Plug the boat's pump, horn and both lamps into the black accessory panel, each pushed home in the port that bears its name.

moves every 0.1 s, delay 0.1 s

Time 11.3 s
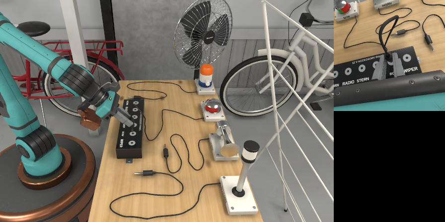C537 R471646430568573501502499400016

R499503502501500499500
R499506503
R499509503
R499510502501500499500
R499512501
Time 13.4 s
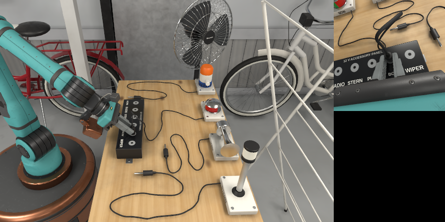C537 R471656430570571501502500400016

hold
R499499501500500500500
hold
hold
hold
R499499500500500500500
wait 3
R499499501500500500512
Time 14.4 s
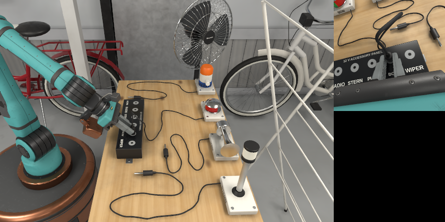C537 R471656430570572501501500400016

hold
hold
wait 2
R498490500500499500500
R495475500500498500500
R492458500496491499500
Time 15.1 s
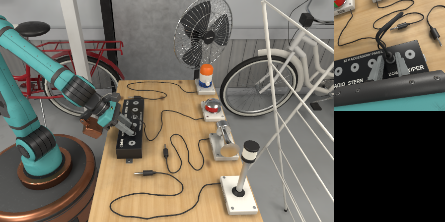C537 R471655431570572501502500400028

R489444500490482498500
R492437498482469496500
R498435497476457494500
R506440495471449492500
R514449494469445490500
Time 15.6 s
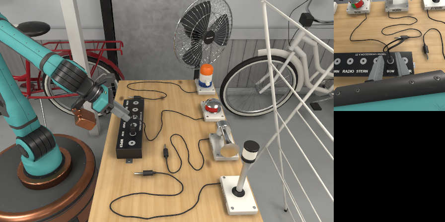C537 R468634430570570511533482407028

R520460492468443487500
R523471491468441484500
R524482491468440481500
R524491491468440479500
R524499491469440477500
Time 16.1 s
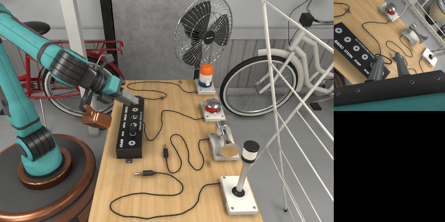C537 R475622427566568532575447460028

R524506491470440475500
R523512490472440474500
R523518490473440472500
R522523490475441470500
R522527490477441469500
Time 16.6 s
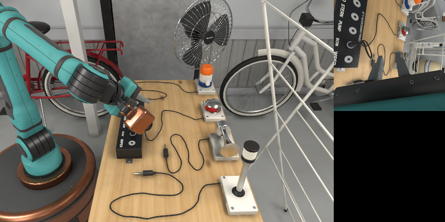C537 R485625423550566556546425548028

R522531489479441468500
R522533489480441467500
R521536489482440466500
R521537489484440465500
R520538489487440464500
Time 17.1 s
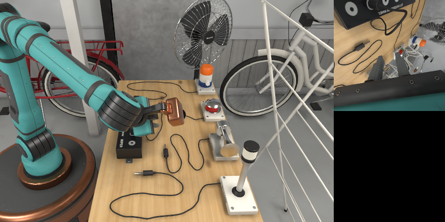C537 R494637419529566569464440572028

R518537489489440463500
R515535491492441463500
R511532492494442464500
R507528495496448469500
R504524497497459475500
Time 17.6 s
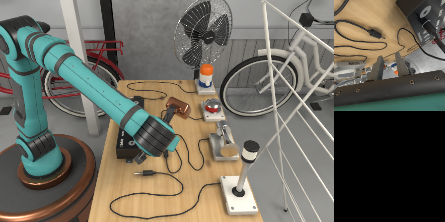C537 R500651415504568574404481522028

R501517498499472483500
hold
hold
R500500501
hold
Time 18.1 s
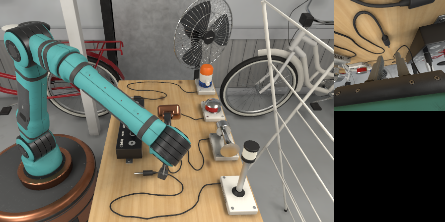C537 R501657414494569573400500492028

hold
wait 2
R499498502
R499498502499500500500
hold
hold
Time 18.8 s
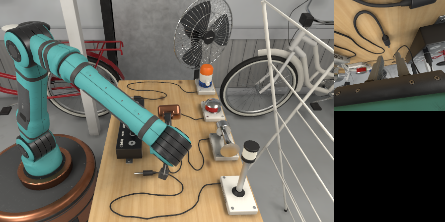C537 R501657414494569572400500491028

hold
R500509503500500500507
R500519505
R500528507
R500530507
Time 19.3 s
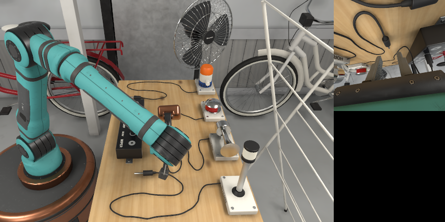C537 R502659415494569572400500491035

R499526506
R499520505
R499512503
hold
hold
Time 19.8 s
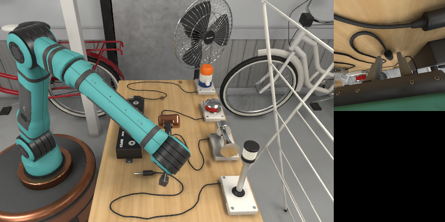C537 R502669417494569572400500491035

hold
hold
R499499501500500500465
hold
hold
hold
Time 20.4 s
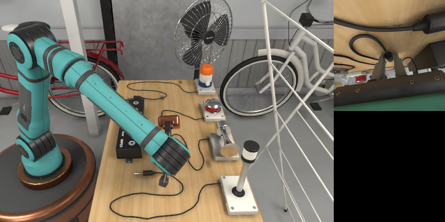C537 R502669417494569572400500491017

R499492501
R499480502
R498464506499499499500
R496450512497497497500
R494441521492492491500
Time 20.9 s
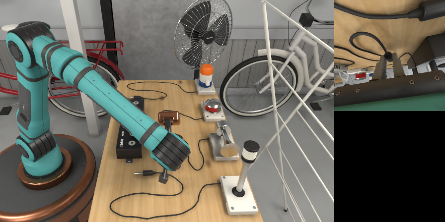C537 R501664417494569572400500491016

R492437531484486484500
R490438542476479477500
R490441554471475472500
R489451565468472469500
R488463575467470467500
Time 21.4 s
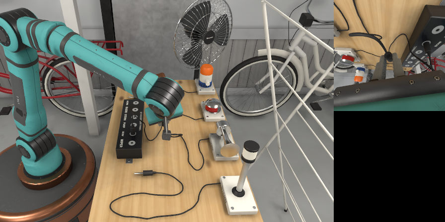C537 R498640433501588548409521463016

R484477581466470467500
R479488583466469467500
R470498580466470467500
R461505574466469467500
R454511564467469466500
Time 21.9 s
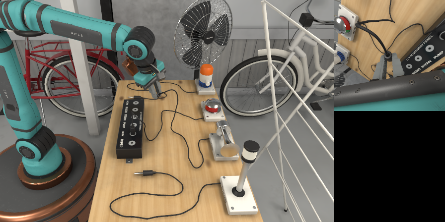C537 R490635463529595512445527421014

R449515552467469466500
R450519540469471469500
R454520530473475473500
R463520521479481480500
R473519514487487487500
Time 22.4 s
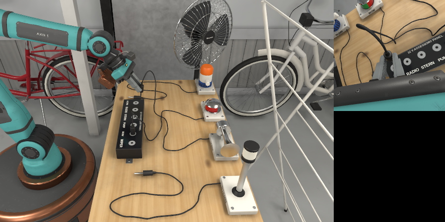C537 R472642479564577494485505401015

R483515508493493493500
hold
hold
hold
hold
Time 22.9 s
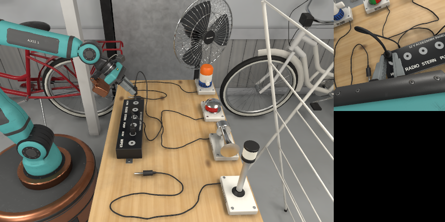C537 R468646481569572494491500400016

hold
hold
hold
R499499499
hold
hold
R499499499
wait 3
R499505500500500498500
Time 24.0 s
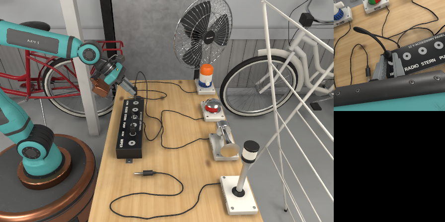C537 R468646480569572494491500400016

R499510501500500496500
R499513501
R499512501
R499513500
R499515500
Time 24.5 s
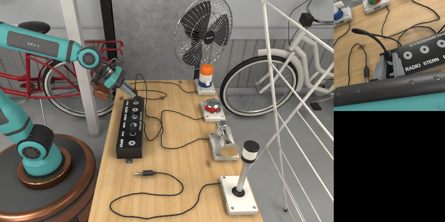C537 R468650480571570494491500400016

R499518500
R499520500
R499521500500500500500
R499519500
R499520500
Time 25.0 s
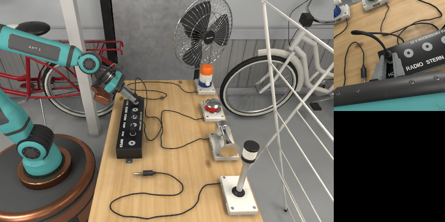C537 R468655480573568494491501400016

R500518500
hold
hold
hold
R499506500
R499502500
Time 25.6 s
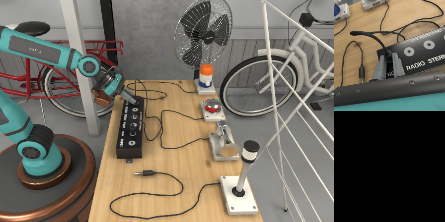C537 R468657480574567494491501400016

R499499500
R499498500
R499497500
hold
hold
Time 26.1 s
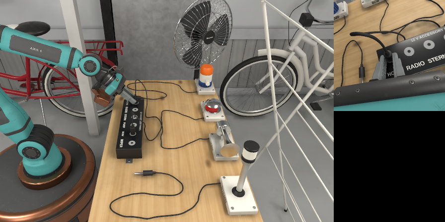C537 R468657480572570494491500400016

R499499500
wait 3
R499499500500500499512
hold
hold
R499499500500500500500
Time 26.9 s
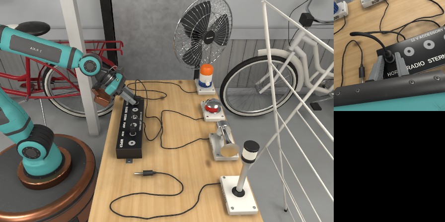C537 R468657480572569494491501400028

R499498500
R497488501501500504500
R494474502501500508500
R489459505503501517500
R485449509504501525500
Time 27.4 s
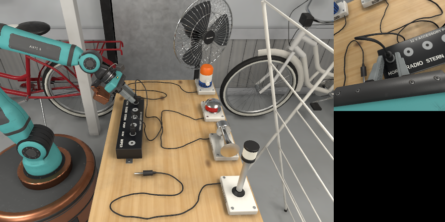C537 R467653480569572494491501400028

R486446516505501532500
R490448522505500536500
R498459528505500538500
R506472532505500539500
R511490535505501539500
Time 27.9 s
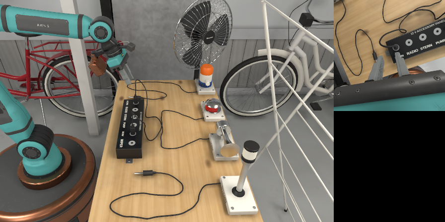C537 R464634488529596499489502401028

R514506536505501539500
R513522535505501539500
R511535533505501539500
R508544528504501539500
R505549522504501537500
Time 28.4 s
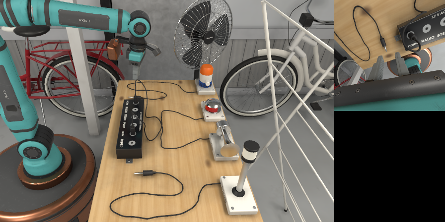C537 R468642501479598504487502401028

R502548515503500532500
R500543510503500524500
R499531505502500515500
hold
hold
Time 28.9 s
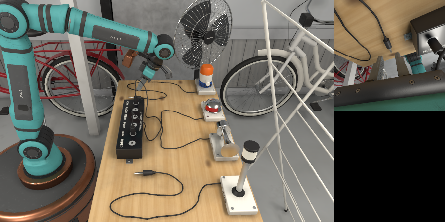C537 R469657505450586507486500401028

hold
hold
hold
hold
R497509500500500503508
R495520500501500505500
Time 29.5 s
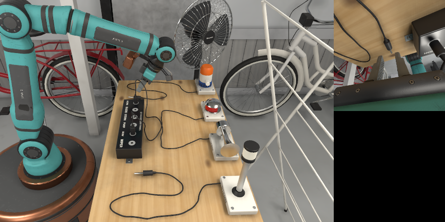C537 R469658505449586507486500401034

R493529501501500507500
R493531501501500508500
R493526501501500507500
R495520500
R496512500501500503500
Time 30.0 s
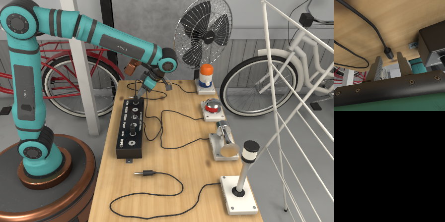C537 R467668506441580508486500401036

R498505499
hold
hold
R499499500
hold
R499499500500500500464
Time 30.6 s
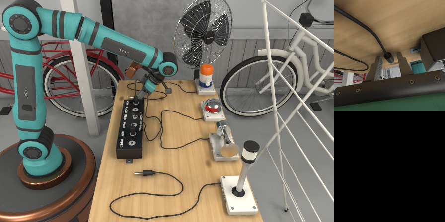C537 R467670506440580509486500401036

hold
hold
hold
R499497499
R499485499499500499500
R500471499498501498500
